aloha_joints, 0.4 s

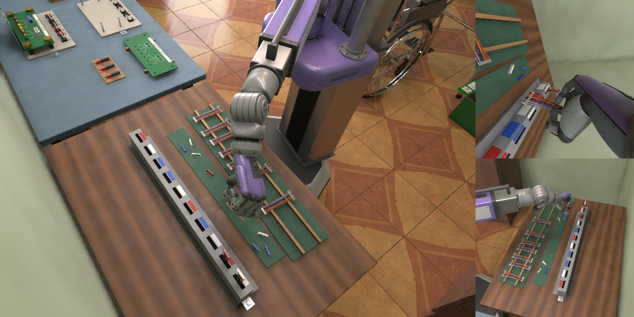R joints -44 89 66 22 -41 -83, 537 510 935, 63 13 -76, -22 98 -2, 0, tips 18 34 104, 18 62 104, 7 34 81, -9 30 74, -18 32 66. Torso joints 607. Base. Camera 707 788 1593, -30 -50 -81, -90 43 7
[-0.761, 1.560, 0.066, 0.378, -0.717, -1.454, 0.00, 0.018, 0.034, 0.104, 0.018, 0.062, 0.104, 0.007, 0.034, 0.081, -0.009, 0.030, 0.074, -0.018, 0.032, 0.066, 0.607, 0.000, 0.000, 0.000]

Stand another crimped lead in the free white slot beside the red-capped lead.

[-0.759, 1.469, 0.076, 0.486, -0.392, -1.760, 0.00, 0.017, 0.035, 0.103, 0.018, 0.060, 0.103, 0.007, 0.034, 0.081, -0.009, 0.030, 0.072, -0.017, 0.032, 0.066, 0.607, 0.000, 0.000, 0.000]
